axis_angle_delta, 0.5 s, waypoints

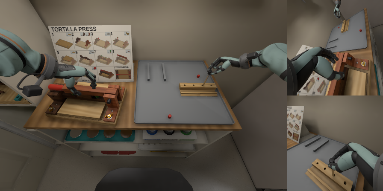R 583 -325 133, -17 65 -74, 98 20 -6, 3, tips 13 28 104, 13 51 105, 6 36 54. L 403 206 203, 0 0 -100, -70 71 0, 38, tips 13 -14 104, 20 -64 105, 5 -65 105. Base. Camera 143 0 506, 61 1 -79, 1 -100 0

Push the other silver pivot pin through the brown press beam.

right position: -7.0 9.9 1.9; rotation: -0.83 -0.15 0.54 33.7; gripper: 0.0; thumb: 0.1 1.5 -0.5; index: 0.3 -1.6 -0.6; middle: 0.0 0.0 -0.1
left position: 0.0 0.1 0.0; rotation: -0.93 -0.35 -0.09 0.1; gripper: 3.8; thumb: 0.0 0.1 0.0; middle: 0.0 0.0 0.0
base: 0.0 0.0 0.0
